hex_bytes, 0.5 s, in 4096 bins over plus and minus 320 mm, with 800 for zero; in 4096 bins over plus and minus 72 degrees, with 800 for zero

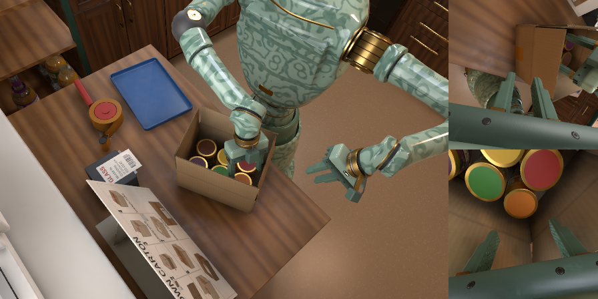R 143 895 466, 10 97 -24, 91 1 41, 75. L 313 806 417, -49 85 19, -72 -52 46, 25. Base. Camera 1054, 8 86 51, 100 -9 0

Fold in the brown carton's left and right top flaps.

84B7695F67C085C607FFF800800800800800800C4F800800800
